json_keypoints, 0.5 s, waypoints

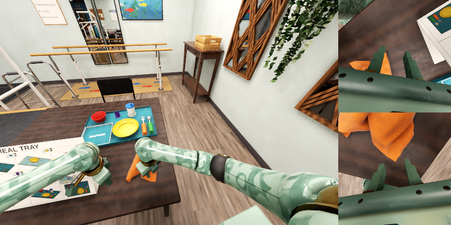R 393 -21 79, -1 -1 -100, 43 -90 0, 40. L 407 182 119, 0 0 -100, 80 60 0, 40. Base. Head -18 40. Camera 134 -27 677, 73 -24 -64, -31 -95 0
{"right": {"points": [394.2, -19.6, 199.2, 380.0, 6.3, 79.0, 405.8, -47.9, 79.3]}, "left": {"points": [406.4, 182.2, 238.5, 430.7, 200.3, 118.6, 382.8, 164.0, 118.4]}, "base": [0.0, 0.0, 0.000], "head": [-0.318, 0.698]}

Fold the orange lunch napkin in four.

{"right": {"points": [386.1, -21.4, 133.7, 372.7, 5.2, 13.6, 397.3, -49.7, 13.8]}, "left": {"points": [406.8, 182.2, 238.1, 431.1, 200.4, 118.1, 383.2, 164.1, 118.0]}, "base": [0.0, 0.1, 0.000]}
